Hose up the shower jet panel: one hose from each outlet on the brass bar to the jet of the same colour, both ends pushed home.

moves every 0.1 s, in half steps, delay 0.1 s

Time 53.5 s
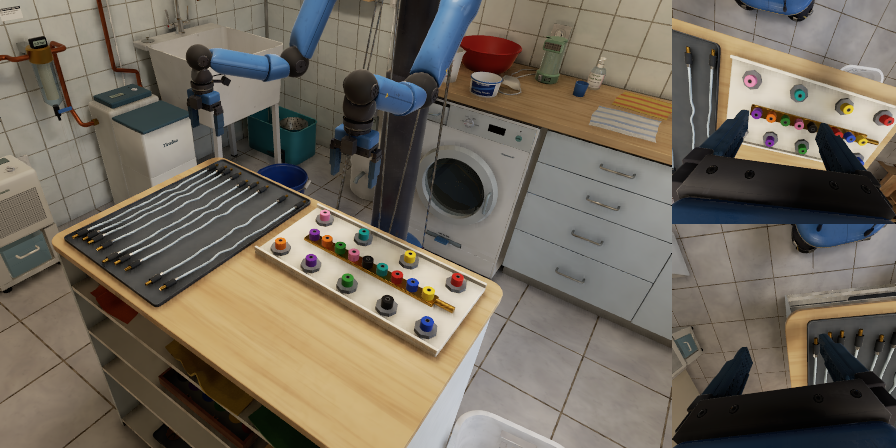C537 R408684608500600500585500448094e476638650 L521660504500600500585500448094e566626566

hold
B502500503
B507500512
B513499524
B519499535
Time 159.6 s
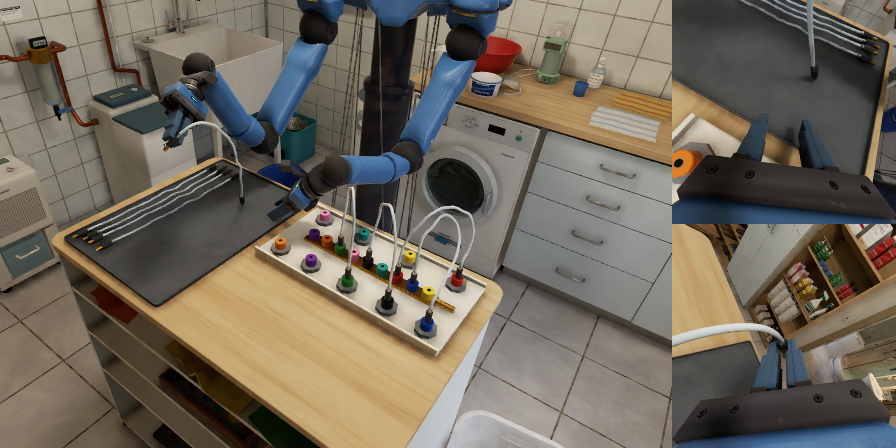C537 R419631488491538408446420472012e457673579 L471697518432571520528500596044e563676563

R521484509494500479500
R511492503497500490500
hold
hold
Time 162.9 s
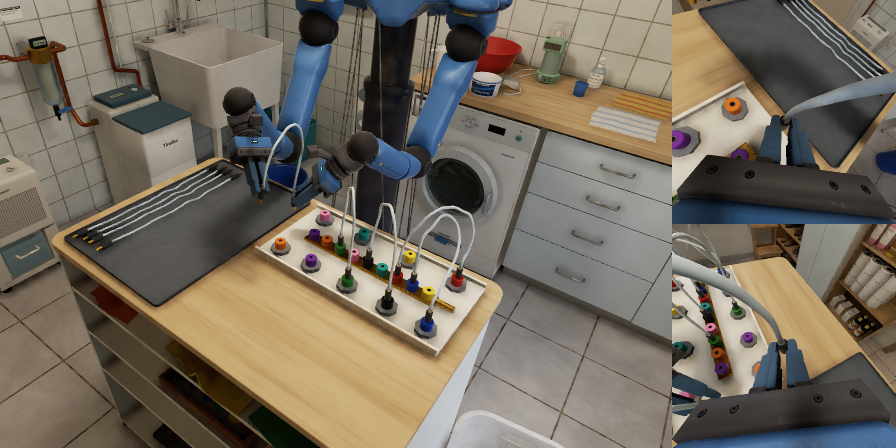C537 R470662484531564429419478445013e474680578 L487683511429571496489495599013e571681567

R585562493524490481500 L593470468493466498500
R573568496519492485500 L588484471494468500500
R551566497512494491500 L559510479496476499500
R528558497507496496500 L529534486498486499500
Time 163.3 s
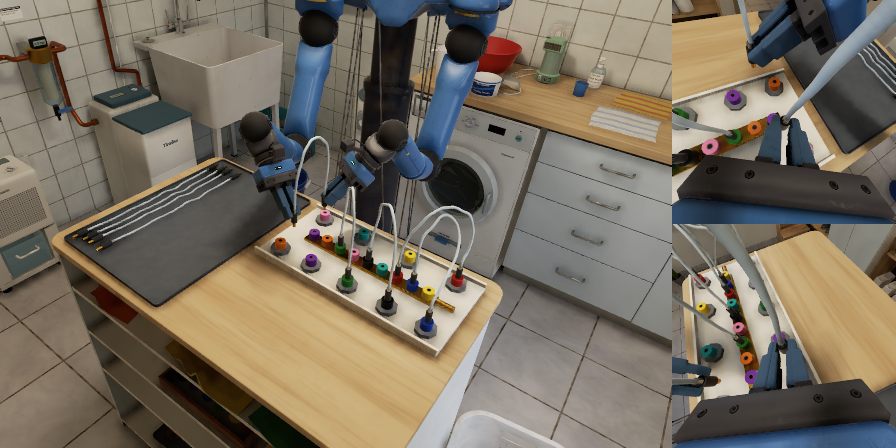C537 R488677482543570443422498438013e481681578 L507678504433571476465499594013e579685570

R512542499 L511536493498492501500
R504524499 L501528498
R502510499500500500500
hold
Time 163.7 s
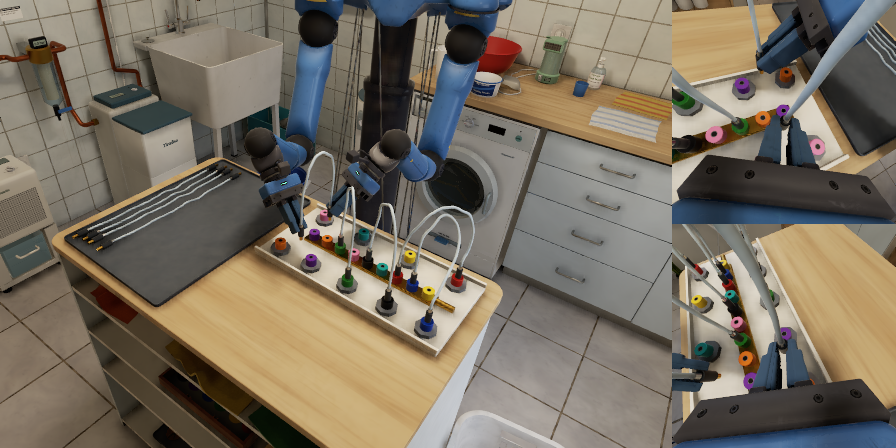C537 R490685481545571445423500437013e483683580 L509684503435570472461500592013e583688575

L501500502
hold
R501500498 L495502497
R519506477 L470508487
R536514456 L447516479
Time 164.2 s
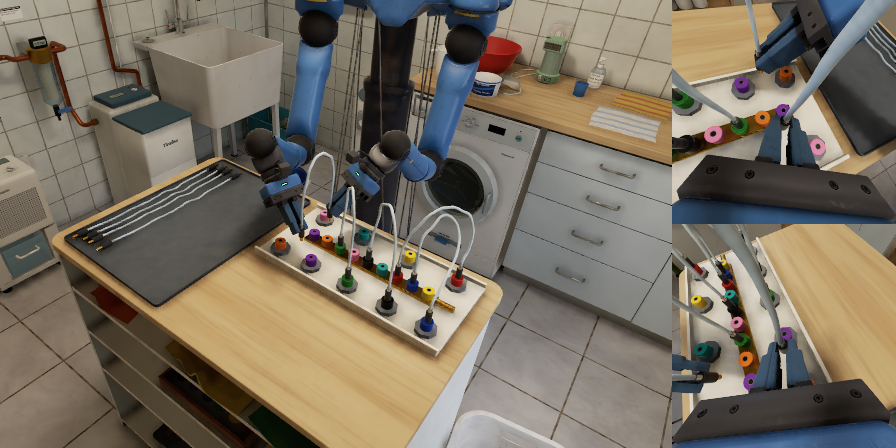C537 R491685481545571445423500437013e483683580 L509685503435570472461500592013e583688575

R531520461 L456520480
R517520479 L477520490499500502500
R507516494 L491516498
R501514502 L499514502
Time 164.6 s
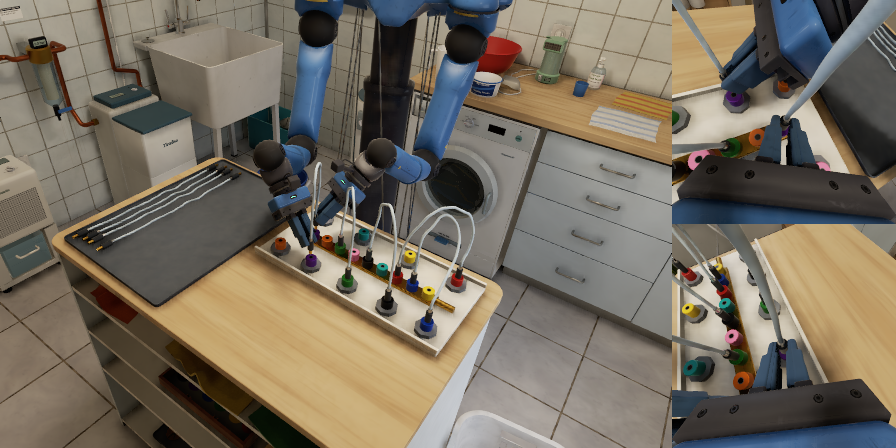C537 R497689473545571446423500436013e485681577 L500689499434570472461500592013e579686573

R499514502 L501516502
R500518500 L500518500
R500518500 L502518499
R500518500500500500500 L502522499
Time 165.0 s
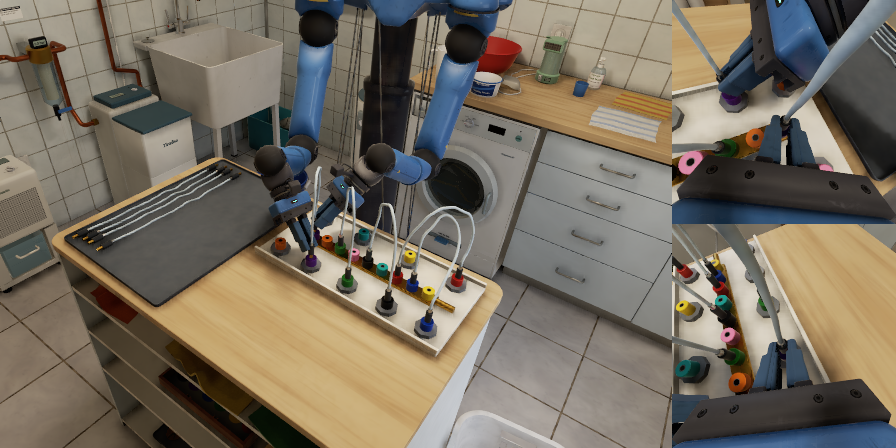C537 R497692474545571445423500437013e486682578 L499692499434569472461500592013e580687574

R498518501
hold
hold
hold
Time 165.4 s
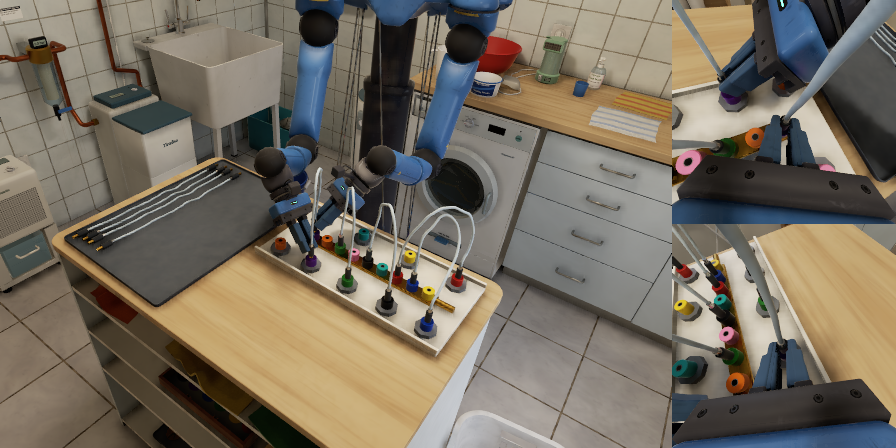C537 R497693474545569444423499437013e486682579 L500693499433568471461501592013e581687575

R500510500504500501510 L500514500503500495510
R500510500504500501508 L500514500503500495508
hold
R499508498
hold
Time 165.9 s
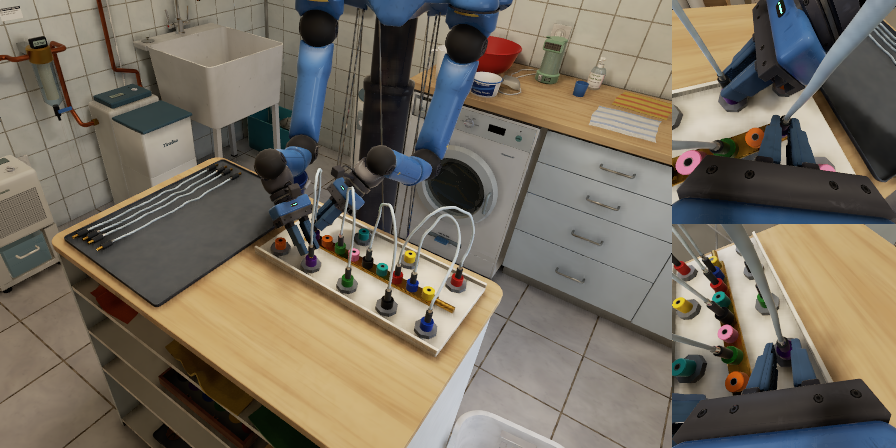C537 R497694474545570445423500437023e486682579 L499693499433568471461501592013e581687574

hold
hold
hold
hold
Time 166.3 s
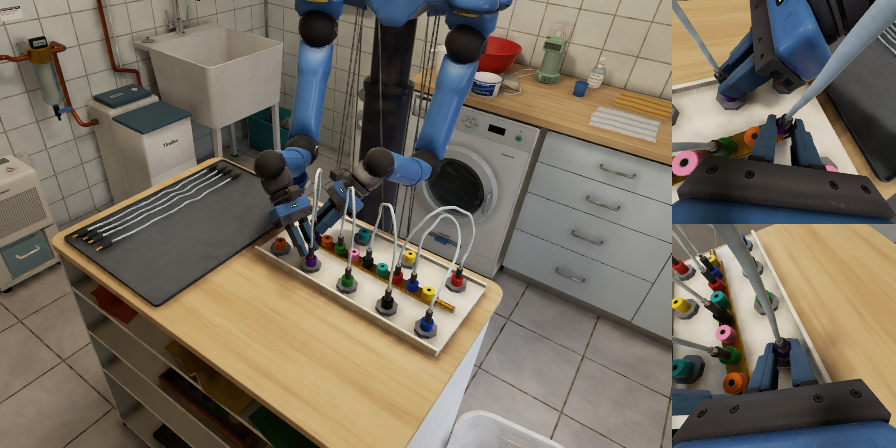C537 R497695473545570445423500437021e486682579 L499695499434570472461500592023e580687574

hold
hold
hold
hold
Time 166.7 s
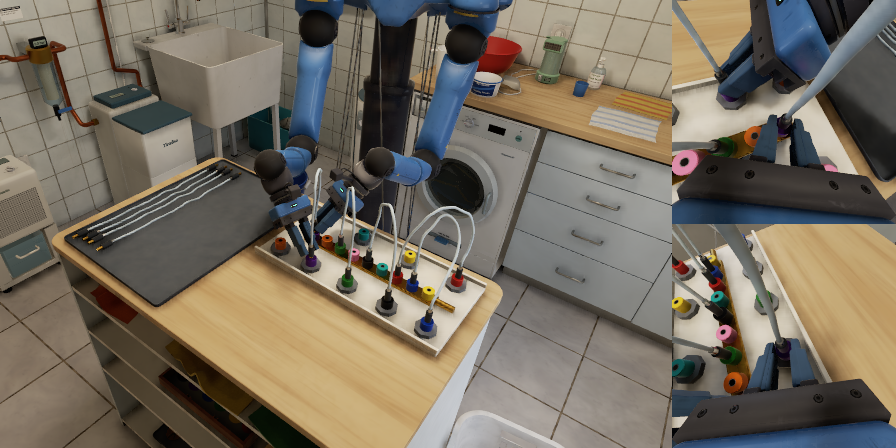C537 R497695473545571445423500437021e486682579 L499695499434570472461500592021e580687574

R510466491 L488468495
R516440481500500500487 L477442490501500498487
R511458485 L484458494
hold
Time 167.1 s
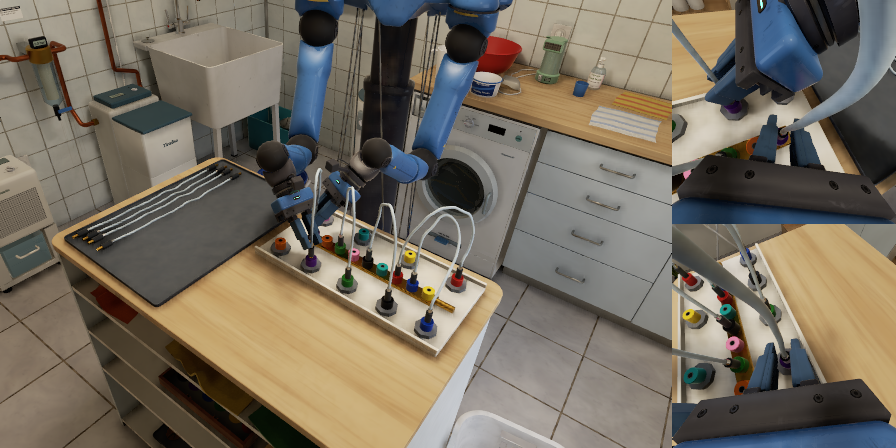C537 R499687471545570445423500437021e486680575 L496687498435571472461500592021e577685571

R502500501
hold
hold
L500498500
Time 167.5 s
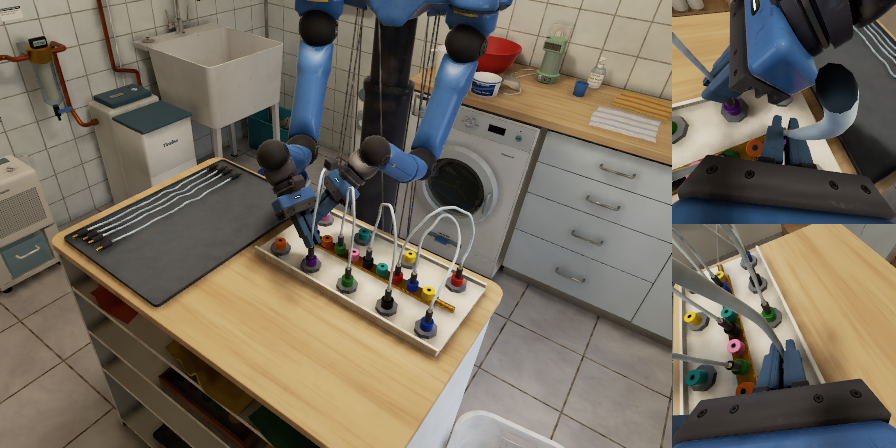C537 R499686471545571445423500437008e486679574 L496687498435571472461500592009e576684570

hold
hold
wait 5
R502508501 L502508499
R502518501502500499500 L502516499502500499500
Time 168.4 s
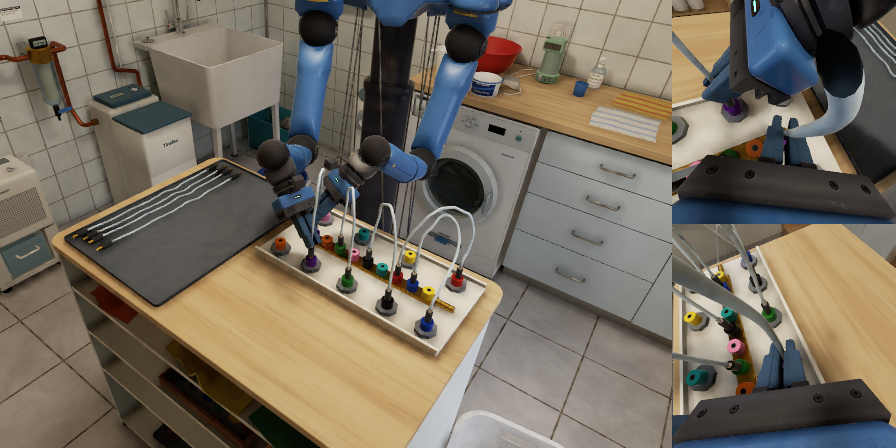C537 R499686471545570445423500437008e486679574 L496687498435571472461500592009e576684570

R502528499504500501500 L502526499503500497500
R499536498506500500500 L499536498505500495500
R499538498508500500500 L499538496
hold
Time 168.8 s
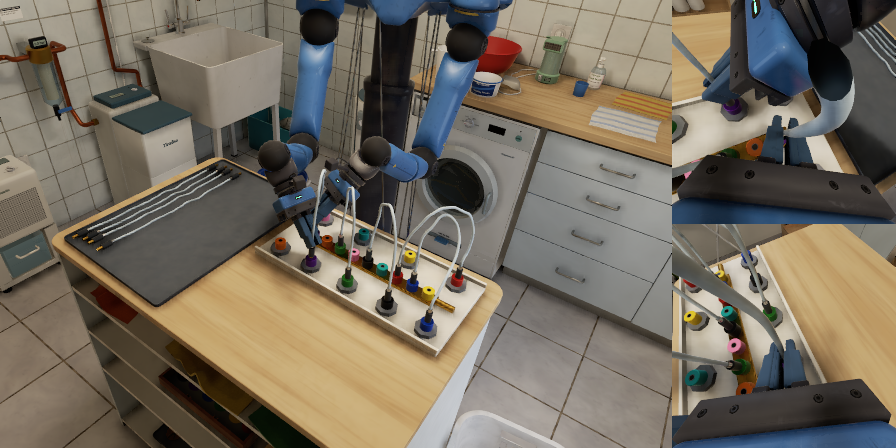C537 R500687471545570445423500437008e486679574 L497687498435570472461500592010e576684570

R499536496
hold
R499536496
R498544492510500499500 L496544493509500494500
R497552490 L496552491
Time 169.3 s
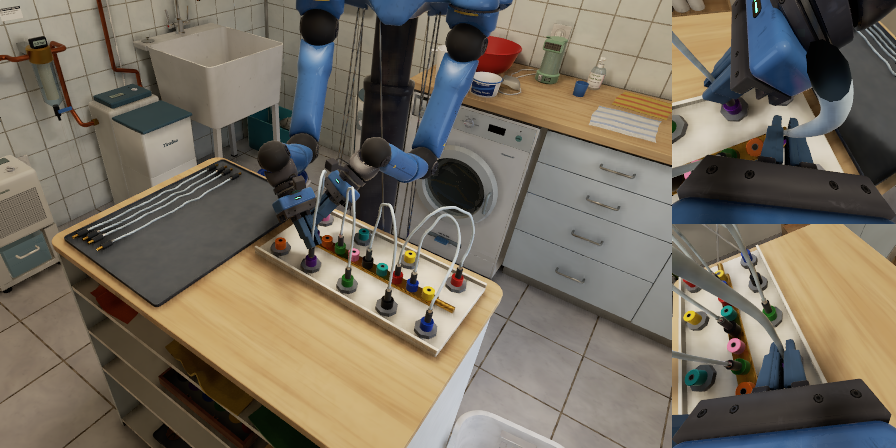C537 R500687471545570445423500437008e486679574 L497688498435570472461501592010e576684570

R496558493512500499500 L497558490510500491500
R496556493 L500558492
R496558493 L498558494
R496558491 L497556495
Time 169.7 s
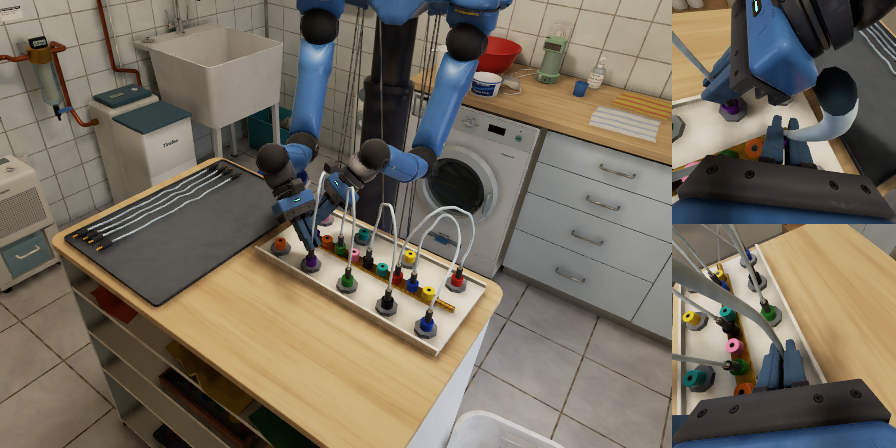C537 R499689471546570445422502437008e486679573 L496689497435571473461500592010e576684569

R498546492511500503500 L497546495508500492500
R499534496507500504500 L499532496507500494500
R499522498505500503500 L499522496505500495500
R499514498502500501500 L499514498503502495500
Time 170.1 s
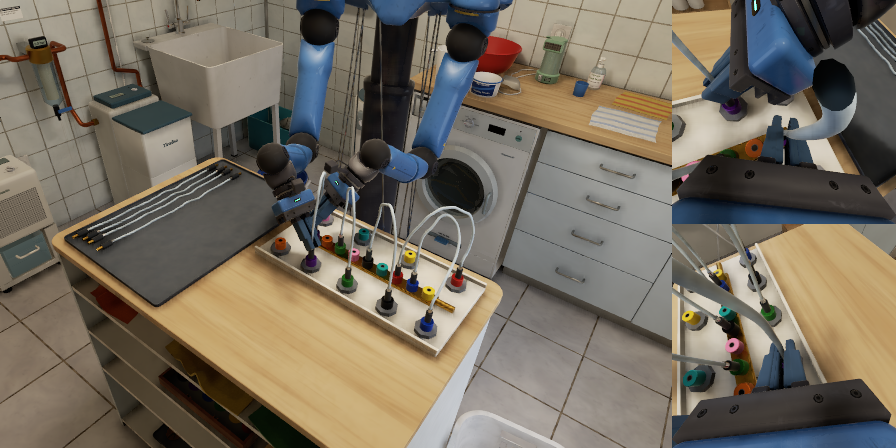C537 R499689471546570445423501437008e486679574 L496689497435570472461500592010e576684570

R499512498 L499512498
L499512498501500498500
hold
hold
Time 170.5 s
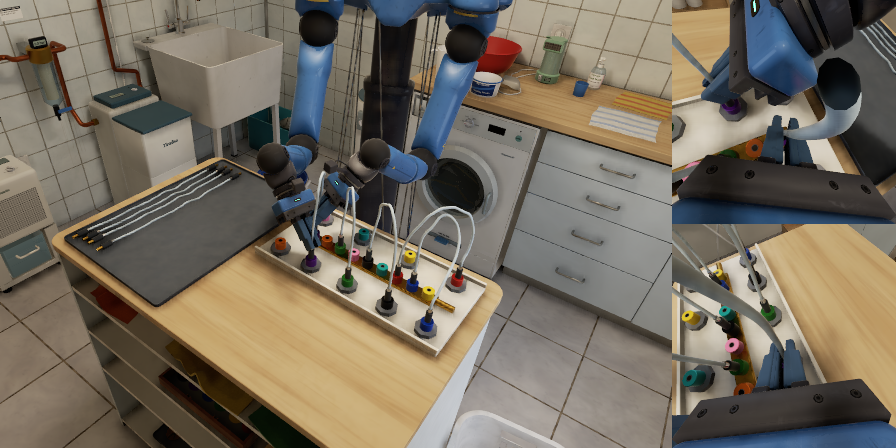C537 R499688471545570445422501437008e486680574 L496689497435571473461500592009e576684570

R500512500502500501513 L499512498501500498511
hold
hold
hold
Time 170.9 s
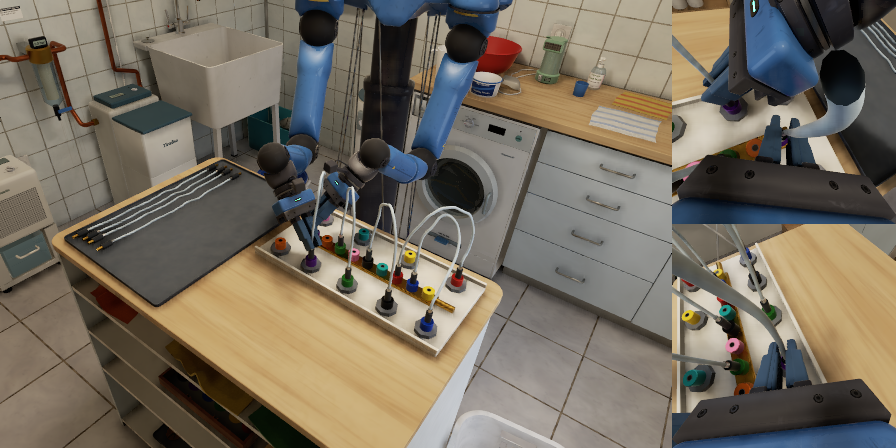C537 R500688471545571446423501437011e486680574 L496688497435571473461500592013e576684570

hold
hold
R492494510 L512494507
R480486526 L533486514
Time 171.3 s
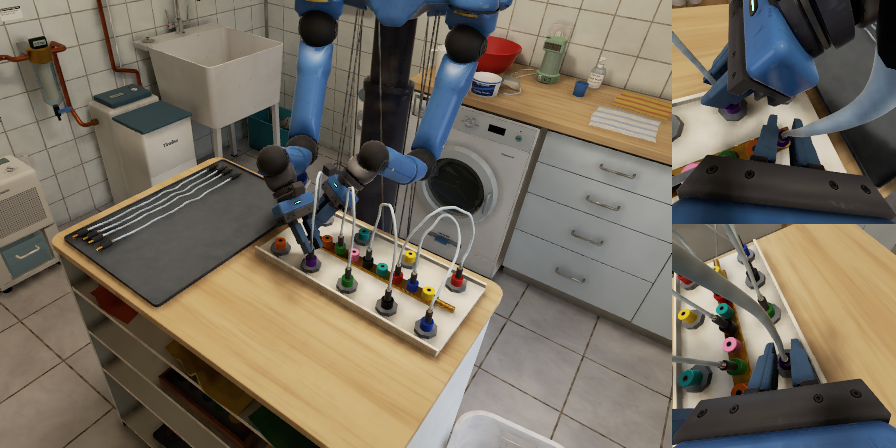C537 R499690470545571446422501437021e486680574 L496690497436572473461500592020e576684570

R469480539 L547480521
R464476544 L554476523
R461482535499496504500 L540480519
R459496519497492513500 L514492513500504500500
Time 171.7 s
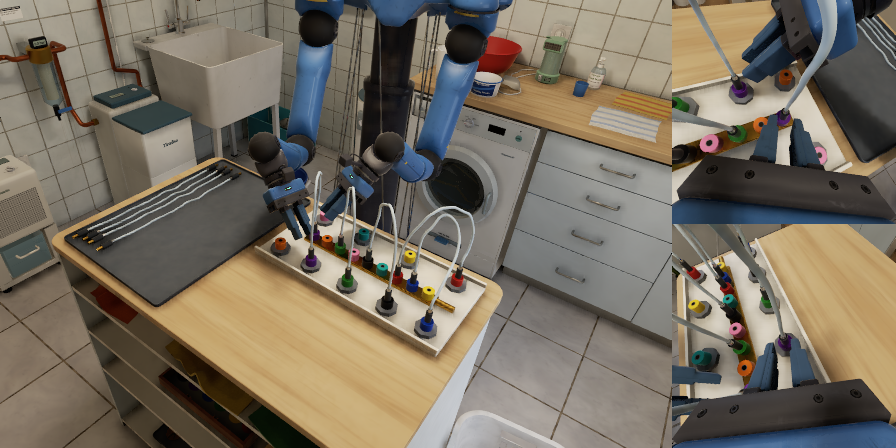C537 R493686478545571446422501437021e484682578 L505686501436572473461500592020e581687573

R444506508496484524500 L493502512502510499500
R415512506494474539500 L484504519502514499500
R393514509492466548500 L481504523500516500500
R384514515495462551500 L478506526500516500500
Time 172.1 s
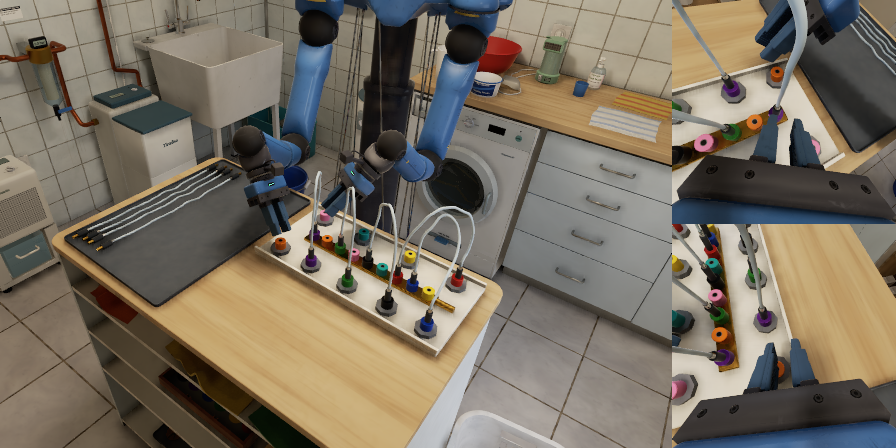C537 R480686481537577448432485428021e480680577 L506685504434572478467499594020e581687573

R381512520497462550500 L476506529500518500500
R381512520497460550500 L477504531500518500500
R380514516499462552500 L475508531498516501500
R379512513499464552500 L471510530498514501500
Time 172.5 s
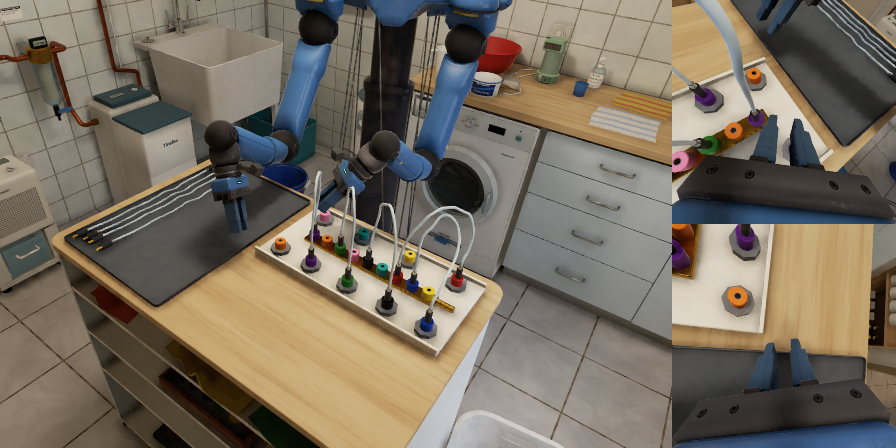C537 R450690485518587454472460413021e472677575 L500686512432572487481500598020e580687574

R381510510497462552500 L468510529501514502500
R380504506498462554500 L465506525501514502500
R377498505496462555500 L466502521500514500523
R379492502495460553500 L469498516500514500500
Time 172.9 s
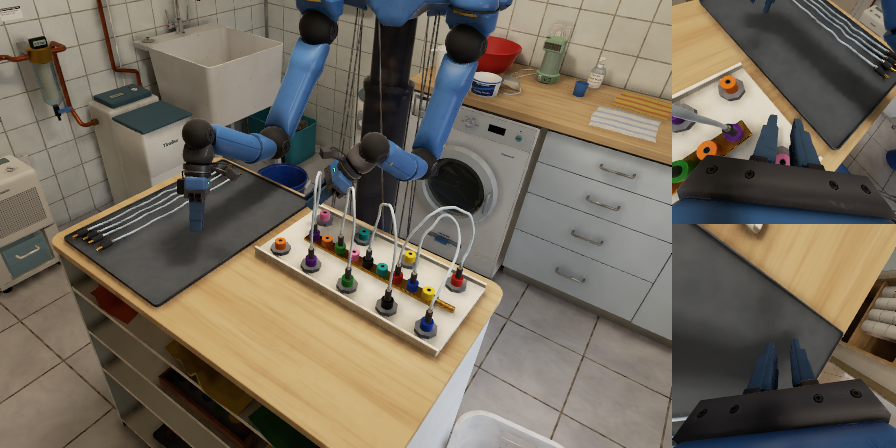C537 R423691487495589455516456412021e465674574 L493688518430571494492500600020e578687575

R381486504497460552500 L470494510500514500500
R382480506497460552500 L469490508500512500500
R382478506498462554500 L470490506501512502500
R380480508500464556500 L470494506501514502500
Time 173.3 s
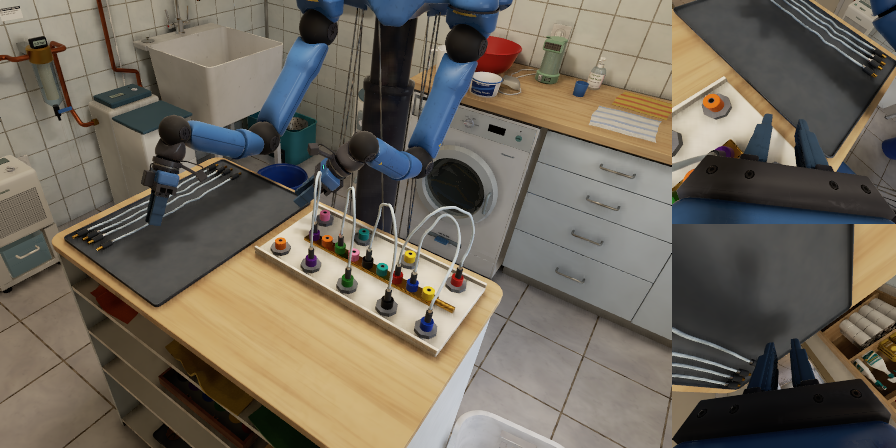C537 R396688489476582448557469424021e458671576 L486687520430571502502500600040e573684572

R390492508503470551500 L474504505500512500500
R403506502505476544500 L480520503500510500500
R431518497504484530500 L486526502
R463520493502492516500 L494526502
